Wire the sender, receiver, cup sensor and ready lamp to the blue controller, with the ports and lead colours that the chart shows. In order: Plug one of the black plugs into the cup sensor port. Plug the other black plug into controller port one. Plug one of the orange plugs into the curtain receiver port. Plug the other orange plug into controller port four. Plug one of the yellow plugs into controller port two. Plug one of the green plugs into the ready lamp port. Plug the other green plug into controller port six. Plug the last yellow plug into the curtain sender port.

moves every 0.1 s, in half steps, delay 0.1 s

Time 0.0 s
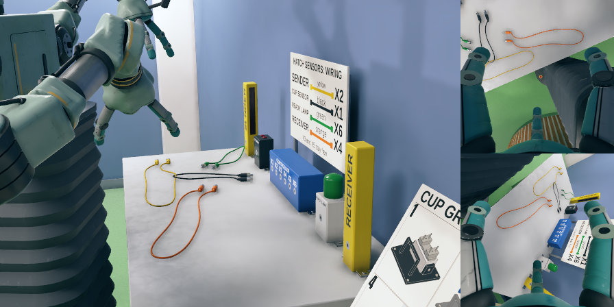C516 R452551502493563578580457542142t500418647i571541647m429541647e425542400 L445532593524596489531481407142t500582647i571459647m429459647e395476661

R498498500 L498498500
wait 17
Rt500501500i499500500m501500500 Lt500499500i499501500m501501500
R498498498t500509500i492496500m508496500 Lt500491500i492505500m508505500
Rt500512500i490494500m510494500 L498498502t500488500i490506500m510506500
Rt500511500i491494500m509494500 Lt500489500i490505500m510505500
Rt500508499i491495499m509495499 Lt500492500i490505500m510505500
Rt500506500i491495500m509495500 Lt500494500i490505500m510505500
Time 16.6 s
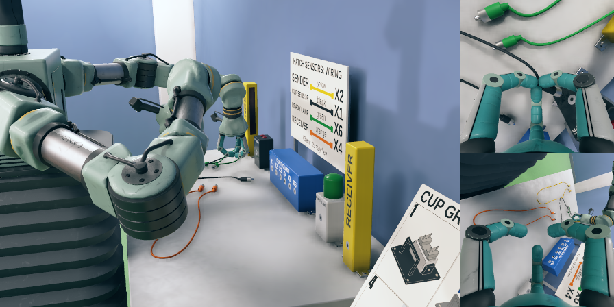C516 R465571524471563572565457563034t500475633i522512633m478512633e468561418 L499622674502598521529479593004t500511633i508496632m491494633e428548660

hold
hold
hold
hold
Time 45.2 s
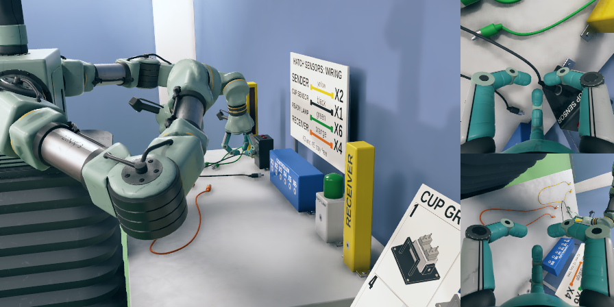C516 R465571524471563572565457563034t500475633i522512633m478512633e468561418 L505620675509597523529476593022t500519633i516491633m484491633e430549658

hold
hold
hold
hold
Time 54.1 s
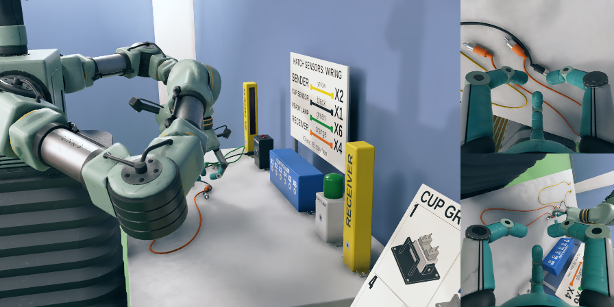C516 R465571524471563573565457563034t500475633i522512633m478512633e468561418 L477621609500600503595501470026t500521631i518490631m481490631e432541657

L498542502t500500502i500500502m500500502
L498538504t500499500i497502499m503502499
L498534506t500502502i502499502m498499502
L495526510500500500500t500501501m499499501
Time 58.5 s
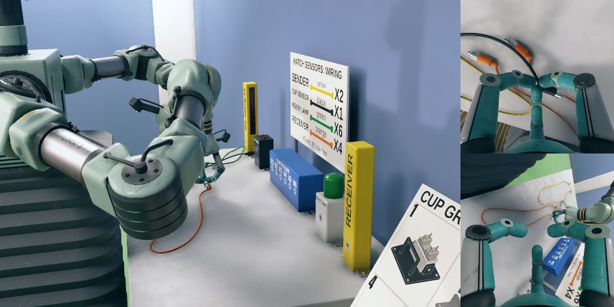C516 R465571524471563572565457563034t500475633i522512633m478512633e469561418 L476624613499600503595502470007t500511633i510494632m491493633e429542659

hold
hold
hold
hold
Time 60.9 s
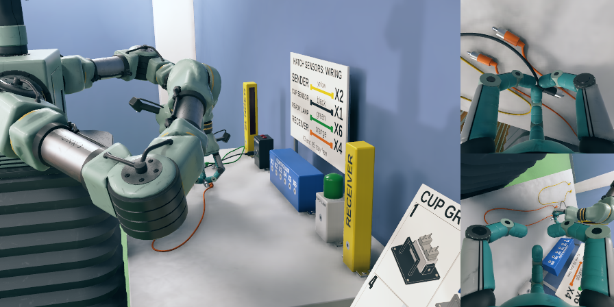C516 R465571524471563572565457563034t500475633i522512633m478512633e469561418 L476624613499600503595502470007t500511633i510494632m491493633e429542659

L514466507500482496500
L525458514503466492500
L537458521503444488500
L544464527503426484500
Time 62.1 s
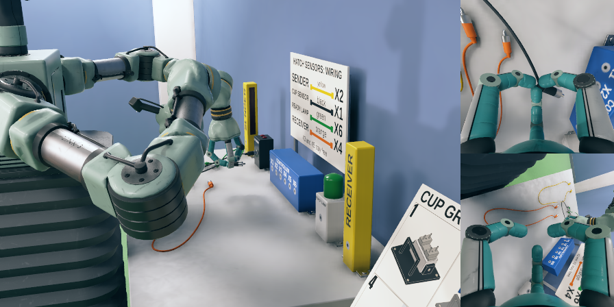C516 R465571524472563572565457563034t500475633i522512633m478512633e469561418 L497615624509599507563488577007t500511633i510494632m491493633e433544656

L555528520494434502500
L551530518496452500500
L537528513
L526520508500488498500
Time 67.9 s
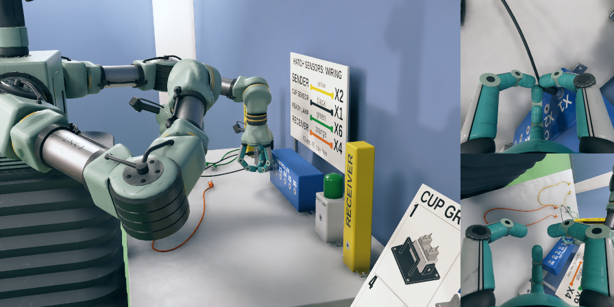C516 R465571524471563573565457563034t500475633i522512633m478512633e469561418 L515622630501600506534495594007t500512633i510494632m491494633e447549643

hold
hold
hold
hold
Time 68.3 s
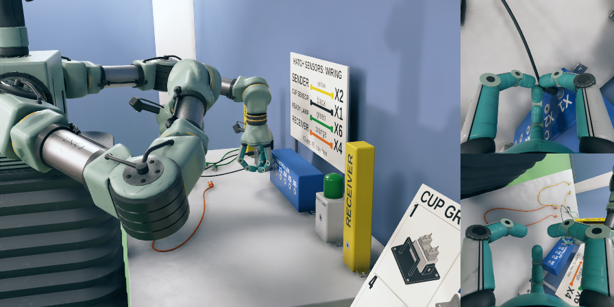C516 R465571524471563573565457563034t500475633i522512633m478512633e469561418 L515622630501600506534495594007t500512633i510494632m491494633e447549643

hold
L490498499t500500499i501500500m500500499
Lt500503499i504498500m497498499
Lt500506500i506497501m494497500
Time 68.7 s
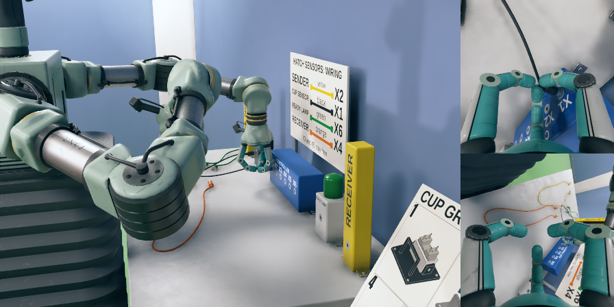C516 R465571524471563573565457563034t500475633i522512633m478512633e469561418 L515622630501600506534495594008t500513633i510494632m491494633e447549644

Lt500506499m493497500
Lt500505500
Li502499500
Lt500501500m499499500
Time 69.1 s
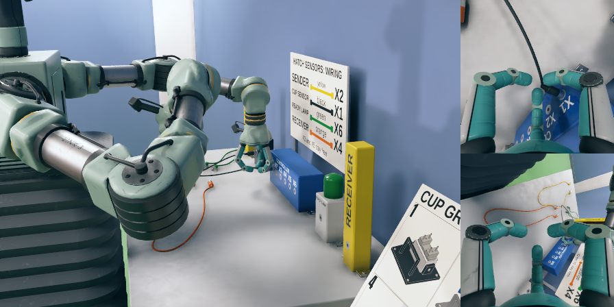C516 R465571524471563573565457563034t500475633i522512633m478512633e469561418 L514622630500600506534495594021t500519633i516491633m484491632e447549644

hold
Lt500499500
hold
hold
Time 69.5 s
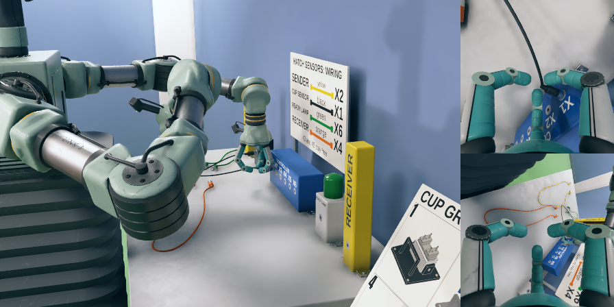C516 R465571524471563572565457563034t500475633i522512633m478512633e469561418 L514622630500600506534495594022t500519633i517491633m483491632e447549644

hold
hold
hold
hold
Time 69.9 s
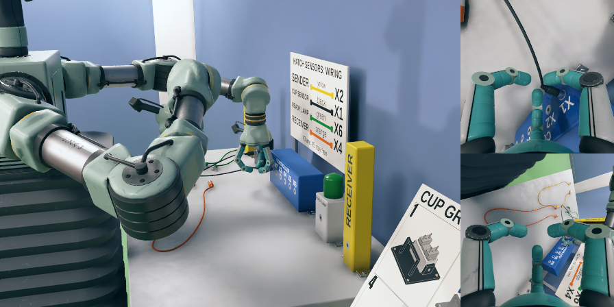C516 R465571524471563573565457563034t500475633i522512633m478512633e469561418 L514622630500600506534495594022t500519633i517491633m483490632e447549644

hold
hold
hold
hold
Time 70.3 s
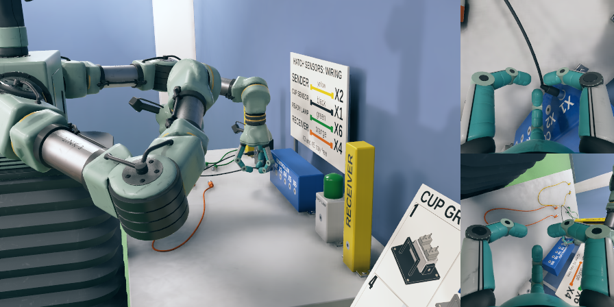C516 R465571524471563573565457563034t500475633i522512633m478512633e469561418 L514622630500600506534495594022t500519633i517491633m483491632e447549644

L492490499t500505500i504497500m496498500
L482482499t500506500i505497500m495497500
L460462499502500494500
L440446502505500486500
L419436509510500475500
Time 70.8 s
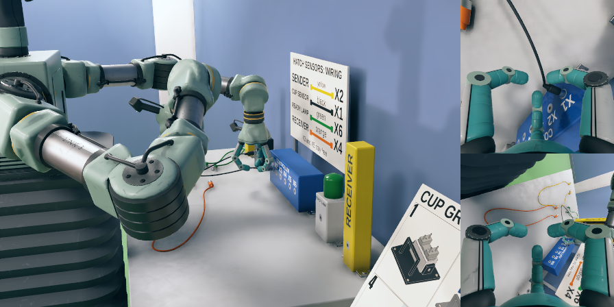C516 R465571524471563573565457563034t500475633i522512633m478512633e469561418 L511619630501600506534494594033t500525633i521488633m479488632e442546649

L407436516514500465500
L394438527517500459500
L381440538521502459500
L370444551520502469500
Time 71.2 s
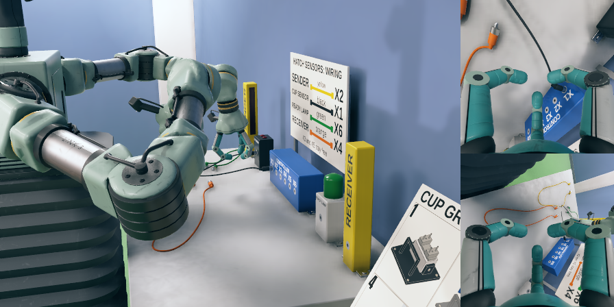C516 R465571524471563573565457563034t500475633i522512633m478512633e469561418 L497608633521597514531479593034t500525633i521488633m479488633e422542664

L361452563519500481500
L369460567515498489500
L381468564512498495500
L408476552508500497500
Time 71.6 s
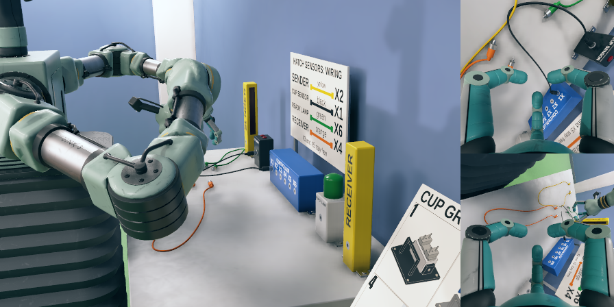C516 R465571524471563573565457563034t500475633i522512633m478512633e469561418 L478601643533592523528467590034t500525633i521488633m479488633e403540671

L438484534
L465490518
hold
hold
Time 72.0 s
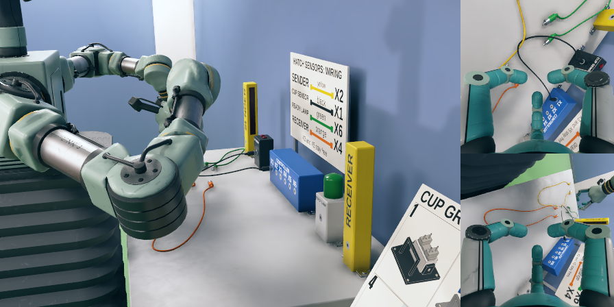C516 R465571524471563572565457563034t500475633i522512633m478512633e469561418 L465598650535590527527463589034t500525633i521488633m479488633e387541674

hold
hold
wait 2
B500501500
B500508500
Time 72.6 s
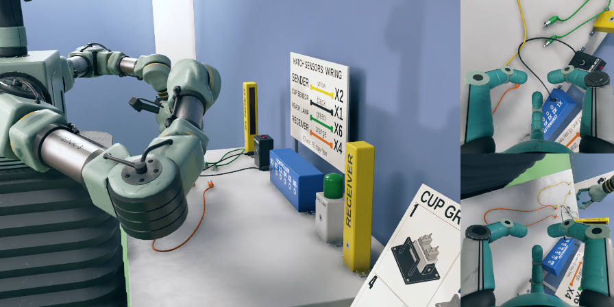C516 R465571524471563572565457563034t500475633i522512633m478512633e469561418 L465598650534590527527463589034t500525633i521488633m479488633e387541674

B500520501
B500534501
B500546501
B500555501
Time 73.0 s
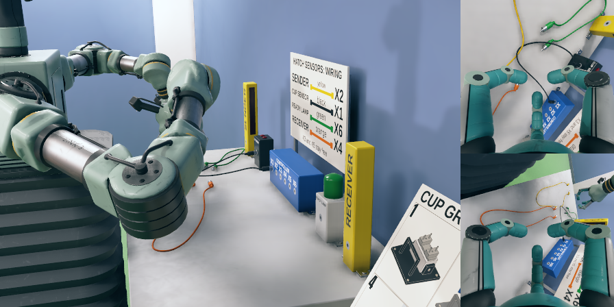C516 R464571532471562573565457563034t500475633i522512633m478512633e467561431 L463598658534590527527463589034t500525633i521488633m479488633e384541686

B500561501
B500562501
B500560501
L500494494 B500554501
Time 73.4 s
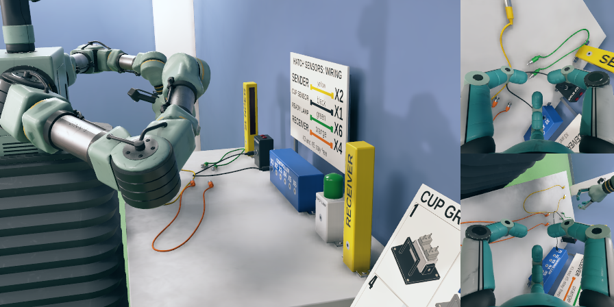C516 R458571558471563572564457563034t500475633i522512633m478512633e462561454 L458599684534590526527464589034t500525633i521488633m479488633e378541709

B501545500
B501533500
B500520500
hold
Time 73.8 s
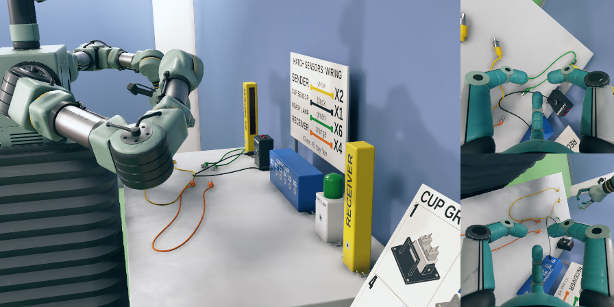C516 R455571575471563572564457563034t500475633i522512633m478512633e459561468 L454599701534590526527464589034t500525633i521488633m479488633e376541724

hold
hold
hold
hold
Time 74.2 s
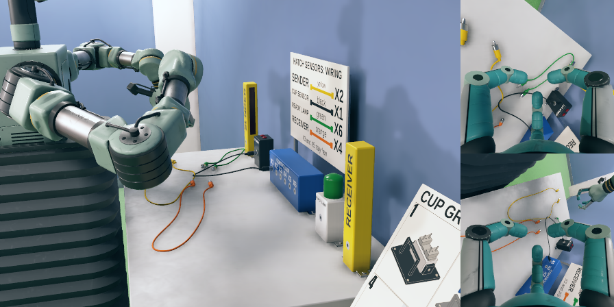C516 R455571573471562573565457563034t500475633i522512633m478512633e459561468 L454598699534590527527463589034t500525633i521488633m479488633e376541724

hold
hold
hold
hold
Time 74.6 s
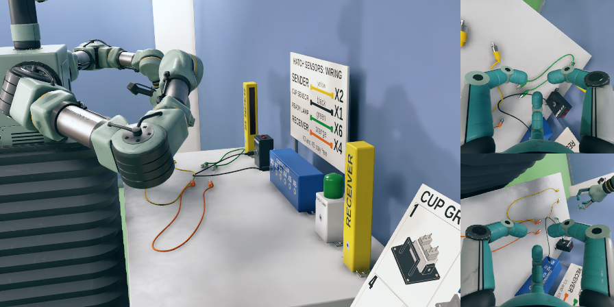C516 R455571575471563572564457563034t500475633i522512633m478512633e459561469 L454598701534590527527464589034t500525633i521488633m479488633e375541724

R502504502i499500500m501500500
R505510514
R516524537496498494500
R522538558489498487500
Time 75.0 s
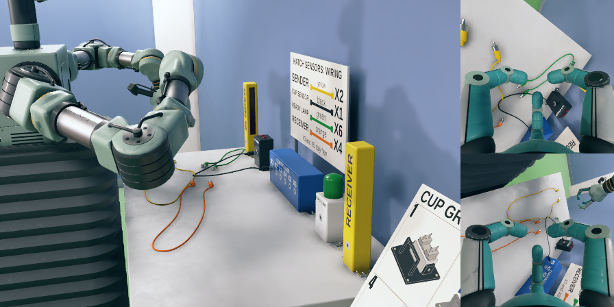C516 R455572576471563572564457563033t500475633i521512633m479512633e460563471 L454598700534590527527463589034t500525633i521488633m479488633e376541724

R529548574474494470500
R530552582461494453500
R528548582450492432500
R525544578445490420500
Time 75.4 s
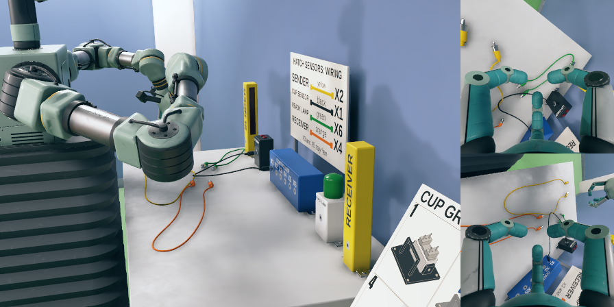C516 R461581587481577561555457572033t500475633i521512633m479512633e473558489 L454598700534590527527463589034t500525633i521488633m479488633e376541724

R525544578450486416500e560420679
R527550580457480419500
R534560587468468436500
R538568591475458456500
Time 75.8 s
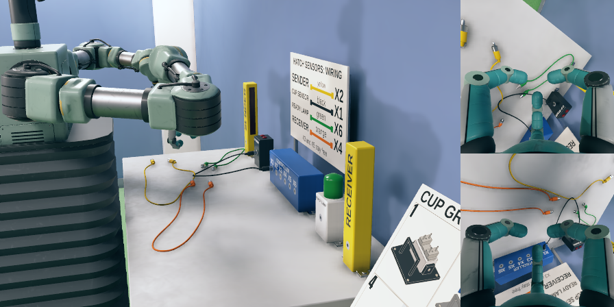C516 R467590601516592536528461588033t500475633i521512633m479512633e481548517 L454598701534590527527463589034t500525633i521488633m479488633e376540724

R542574591473452486500
R542574591467450508500e491556608
R540574585456454521500e483540625
R537572581452460527500
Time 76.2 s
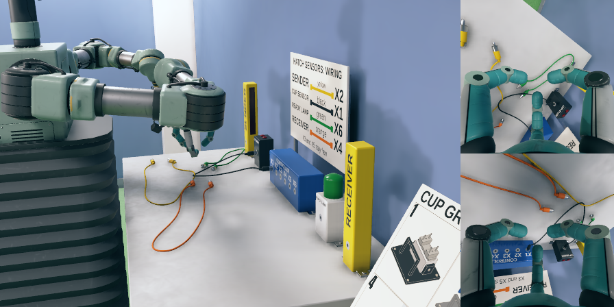C516 R474602616516596524500475597033t500475633i521512633m479512633e481556536 L454598701534590527527463589034t500525633i521488633m479488633e376541724

R529568570454470521500
R524568558463478516500
R516558537476486506500
R509544521486492501500
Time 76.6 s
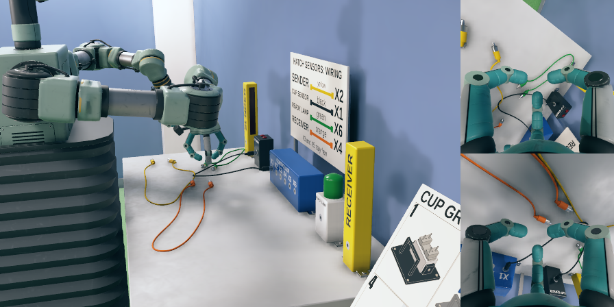C516 R479614627501600501484499599033t500475633i521512633m479512633e475558557 L454598701534590527527464589034t500525633i521488633m479488633e376541724

R504522506
hold
R500500498
hold
